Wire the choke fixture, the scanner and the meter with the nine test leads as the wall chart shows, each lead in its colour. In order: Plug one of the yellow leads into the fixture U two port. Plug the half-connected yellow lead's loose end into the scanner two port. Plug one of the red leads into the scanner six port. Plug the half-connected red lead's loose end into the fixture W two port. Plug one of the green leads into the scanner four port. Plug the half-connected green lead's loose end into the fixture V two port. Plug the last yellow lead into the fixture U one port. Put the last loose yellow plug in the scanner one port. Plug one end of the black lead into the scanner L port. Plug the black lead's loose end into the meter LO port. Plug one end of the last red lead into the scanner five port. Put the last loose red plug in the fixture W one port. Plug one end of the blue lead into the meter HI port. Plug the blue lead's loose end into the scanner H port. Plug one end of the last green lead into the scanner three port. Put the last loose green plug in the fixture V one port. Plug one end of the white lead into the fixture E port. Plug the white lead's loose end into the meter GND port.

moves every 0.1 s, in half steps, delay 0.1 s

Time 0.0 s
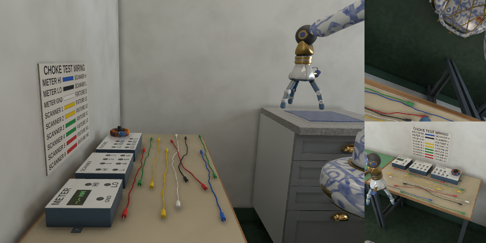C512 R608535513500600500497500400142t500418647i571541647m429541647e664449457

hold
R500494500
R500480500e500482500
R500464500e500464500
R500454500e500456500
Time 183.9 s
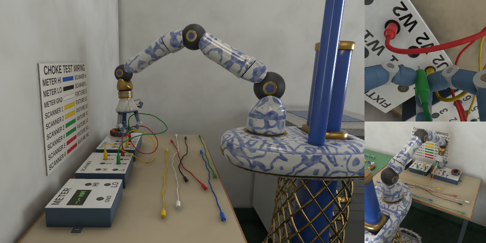C512 R442579534508599488544486411005t500482632i507505631m496501630e507478524

R500526500
R502512501t500509495i490493493m510496494
Rt500508496i492494494m509497495
hold
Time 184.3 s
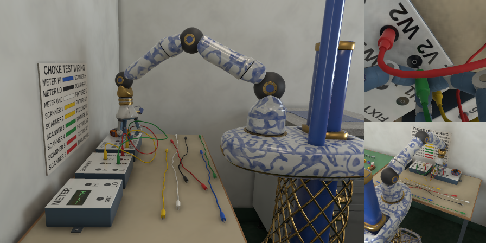C512 R442583534508599488544486411004t500482633i506504632m495501631e506480525

hold
Ri491494494
R500500500
R499502502498500499500
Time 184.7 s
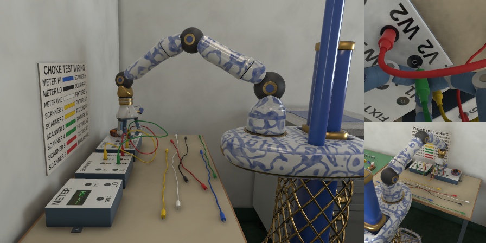C512 R442583534508599488544486411004t500482633i506505632m495501631e506479525

R496506503496500500500
R496506504t500509495
R498506504498500499500
R499508502
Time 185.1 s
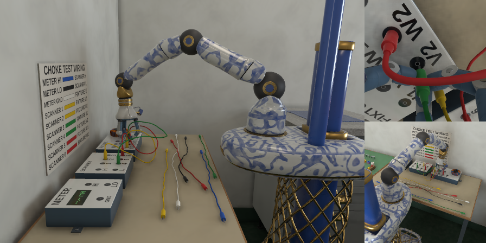C512 R441584535508599486544484412004t500482633i506505632m495501632e505482526

R499508502m510496494
R500508500
R501508498
R501508498i490493493m510496493
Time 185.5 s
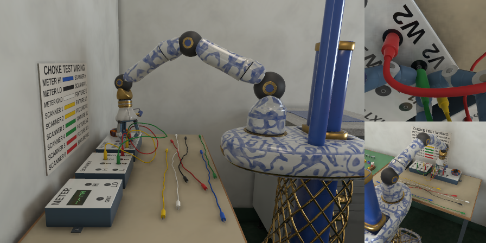C512 R441585535508599486544484412004t500482633i506505632m496501632e505483526

R500510500t500510494i489492491m511495491
R502512501i488492490m512494490
R502514501t500511494i487491490m513494490
R500512500e497506496
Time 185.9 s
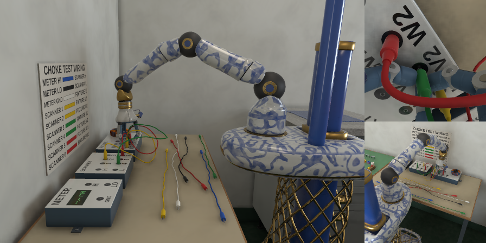C512 R441587535508599486544484412003t500483632i506505632m496501631e504484526

R501512498e496506494
hold
R500498500
hold
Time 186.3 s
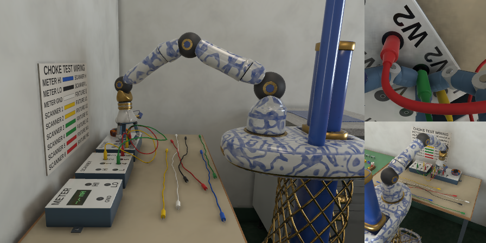C512 R441587535508599486544484412003t500483632i506505632m496501632e504484526

R501500498
hold
hold
hold
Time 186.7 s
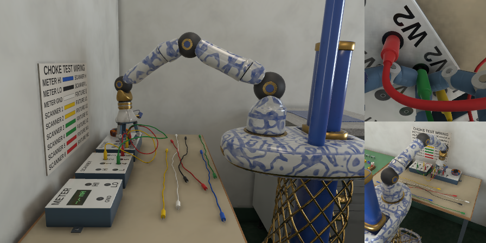C512 R441587535508599486544484412003t500483633i506505633m496501632e504484526

R503502499t500509494i489492490m511495491
Rt500505497i497496495m503500496
Rt500499499i508502499m491507500
Rt500497500i512505500m487509501
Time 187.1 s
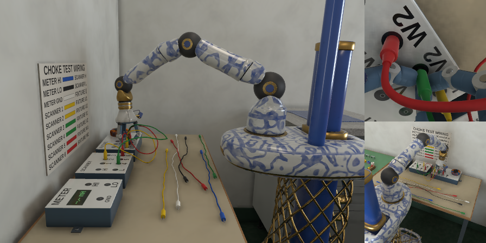C512 R441587535508599486544484412006t500483632i507506632m494502631e504484526

Rt500496501i512505501
Ri509504501m492505501
Rt500498501i503502501
Rt500499500
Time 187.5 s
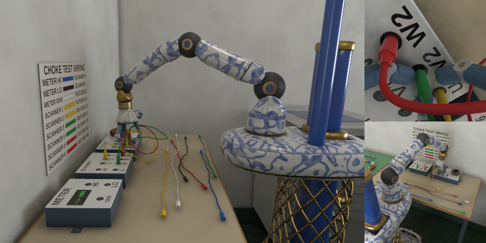C512 R441588535508599486544484412026t500479633i519511633m483510632e504484526

R500498500t500500499i499500500
hold
R501498503501500503500t500501500
R503496508506500505500
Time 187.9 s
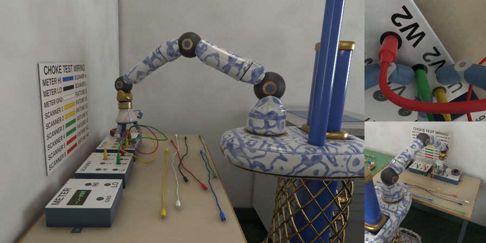C512 R441587535507599486544484412026t500479632i518511633m482510632e504483526

R504488511511500505500
R504480506513500506500
R503476504513500509500
R501476503512500508500
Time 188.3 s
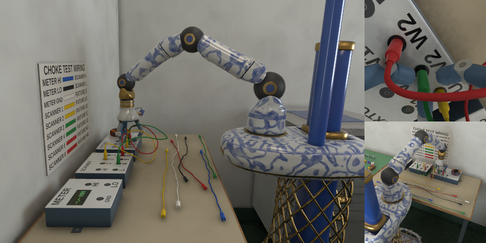C512 R442584537502600495544495411025t500480633i518511633m482510632e507477522

R500482500509498504500t500505500i496497500m504498500
R500490500505500503500
Ri496497500m504498500
Rt500504500i495497500m504498500
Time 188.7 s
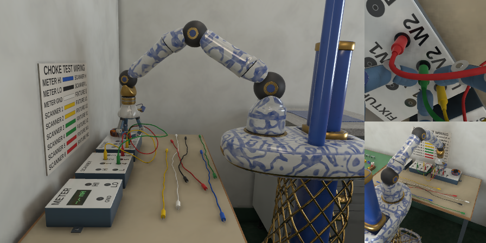C512 R442581537499600499545500410017t500484633i515508633m485508632e508474520

Rt500504500i495497500m504498500
Rt500504500i495497500m504498500
R500500500t500504500i495497500m504498500
R500502500t500499500i495497500m504497500
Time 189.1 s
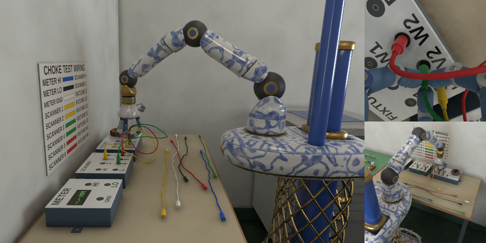C512 R441581537500600499545500410007t500488633i509505633m489506633e508474520

Rt500500499i499499499m501500499
Rt500504497i494497495m505497496
R500506500
R500508500
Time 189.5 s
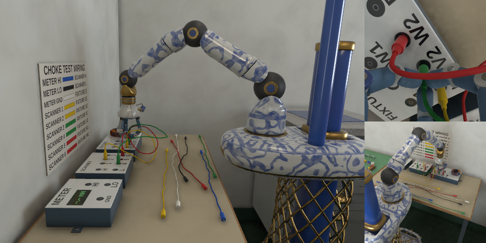C512 R441581537499600499545500410007t500488632i509505633m490506632e508474520

R500512500m506497497
R500514500t500505498i493497496m506496496
R500518500t500506498i493496496m507496496
R501520498t500506497i492496495m508495495
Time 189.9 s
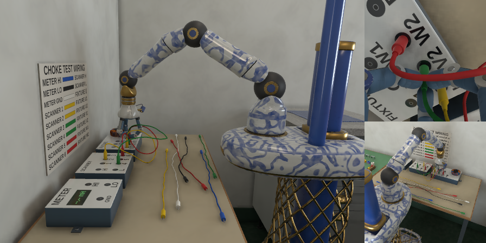C512 R441582537499600499545500410007t500488632i509505632m489506632e508474520

R501522498
R501520498t500507496i491495494m509494494
R501522498i490494493m510494494
hold
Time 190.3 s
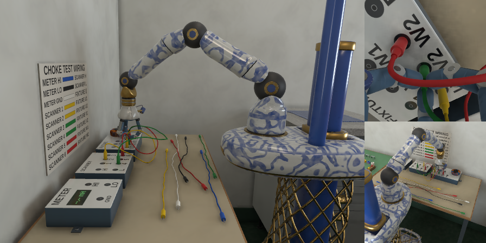C512 R441583537499600499545500410007t500488631i509505632m489506631e508475520

Rt500509496i489494493m511493493
Ri488493492m512493492
hold
R501520498t500508496i489494493m511494493
R501518498t500500499i498499497m502498497
R501514498t500489502i509506500m492505500
R501512498t500485502i514509501m487507501
R500506500t500484503i516510503m486509503
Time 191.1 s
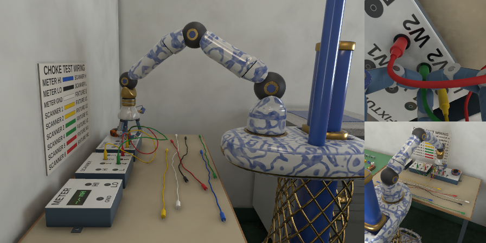C512 R441584537500600499545500410014t500483632i512507630m487507630e507476520

R500496500t500492501i509505502m492505502
R500490500t500498500
R500484500t500501499
R502468501
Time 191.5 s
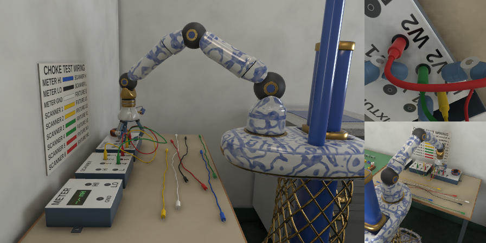C512 R441584537500600499545499410039t500472634i524514633m477514633e508475520

R502448501
R502428505
R504408515
R505396525501500498500
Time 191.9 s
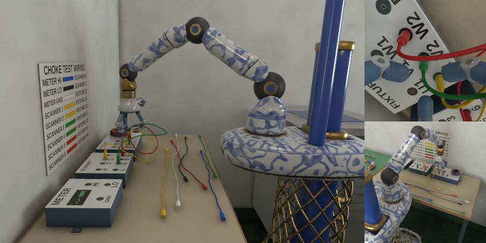C512 R442570538499600499545500411039t500473633i524514633m477514633e513467520

R508394538
R515398550
R531406558
R555434550498504499500
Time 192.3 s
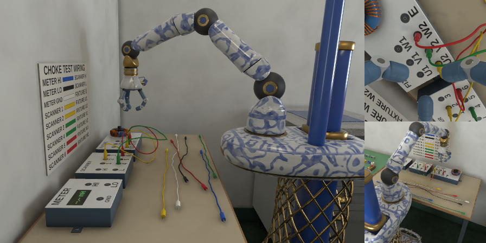C512 R445547547499600500545500411039t500473633i524514633m477514633e521460523

R582478532498512499500
R601516517499516497500
R604540507499520497500
R594556500498522499500
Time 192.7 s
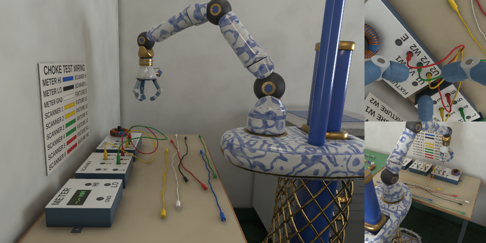C512 R463544553499600499536499407039t500473633i524514633m477514633e534449523

R584570498498524499500e523482489
R566584498499526497500e500498496
R542598497499524497500
R523604498500522500500
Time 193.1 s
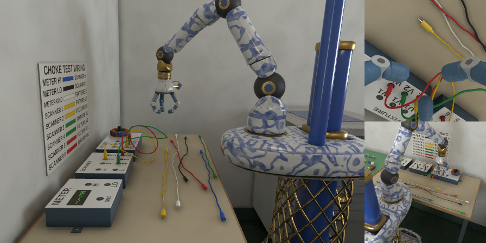C512 R480561553500600498518498402039t500473633i524514633m477514633e535449523

R512604499500520500500
R504598500500516500500
R500582500500510500500
R500562500
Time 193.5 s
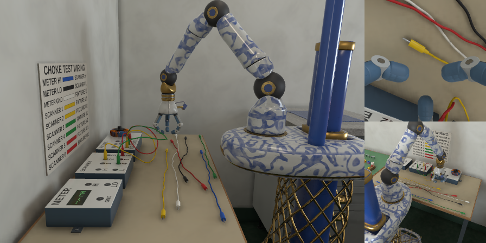C512 R482584553500600498504498400039t500473633i524514633m477514633e525458528

R500538500
R500520500
hold
hold
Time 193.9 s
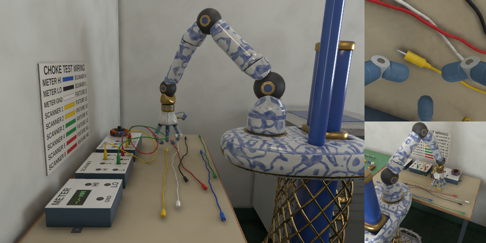C512 R482592553500600498503498400039t500473633i524514633m477514633e522461530

hold
R500502500
R499506502500502500500
R498508504
R500508504
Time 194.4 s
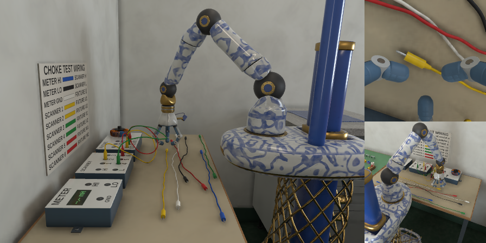C512 R482593553500600498503498400039t500473633i524514633m477514633e521462530

R500508504
R500508504
R498510504
R498510504
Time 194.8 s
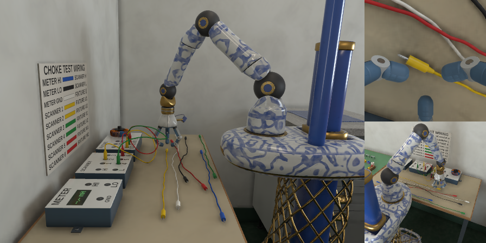C512 R482595554500600498502498400039t500473633i524514633m477514633e520464531

R498508504500502500500
R500508504
R500508504
R498508504
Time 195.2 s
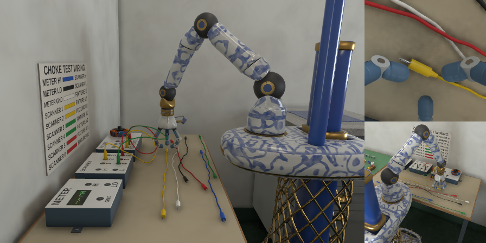C512 R482597555500600498502498400039t500473633i524514633m477514633e519465532

R499510502
R500510500
R500510500
R500510500
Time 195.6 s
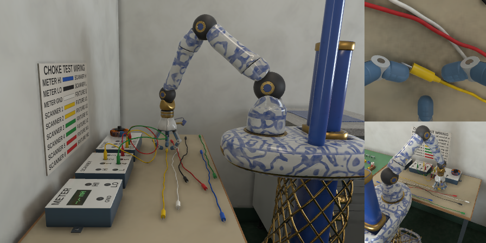C512 R481599555500600498502498400039t500473633i524514633m477514633e518467533

R500510500
R500510500
R500510500
R500510500
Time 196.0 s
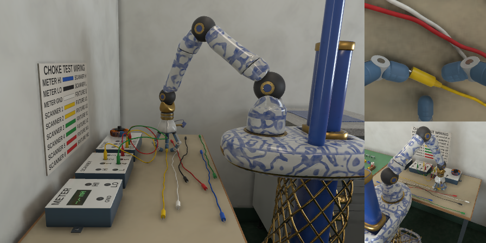C512 R481601555500600498502498400038t500473632i524514633m477514633e517468534

R501512498
R501498498
Rt500500503
Rt500500502
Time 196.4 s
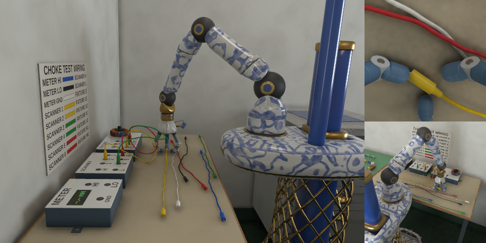C512 R481601555500600498502498400038t500473632i524514633m477514633e517468534

hold
hold
hold
hold
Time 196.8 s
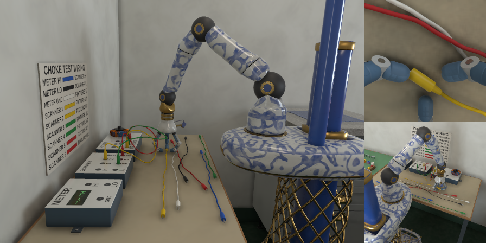C512 R481601556500600498502498400038t500473633i524514633m477514633e517468534

hold
R501504498504500500500i498499500m502499500
R499506497509500500500t500499500i495497500m504497500
R499506497t500499500m504497500
R501508498504500500500i495497500m504497500
